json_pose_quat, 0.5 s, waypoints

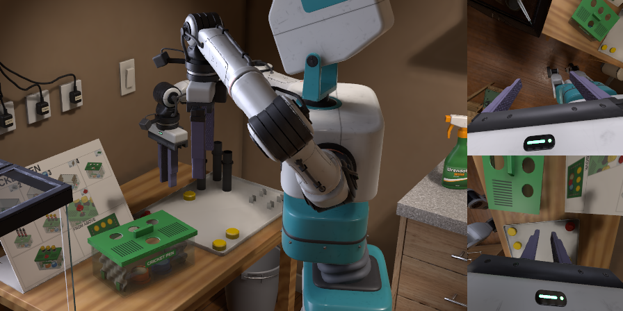R 472 -315 186, 0 1 -100, 72 -69 0, 30. L 300 220 500, 0 0 -100, 0 -100 0, 128. Base. Camera 135 1491 1063, 8 -91 -40, -100 -9 2
{"right": {"position": [0.472, -0.315, 0.186], "rotation": [0.003, -0.920, -0.392, -0.003], "gripper": 0.030}, "left": {"position": [0.300, 0.220, 0.500], "rotation": [0.001, 1.000, 0.000, 0.000], "gripper": 0.128}, "base": [0.000, 0.000, 0.000]}

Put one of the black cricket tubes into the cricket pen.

{"right": {"position": [0.440, -0.510, 0.192], "rotation": [0.000, -0.928, -0.372, 0.000], "gripper": 0.058}}
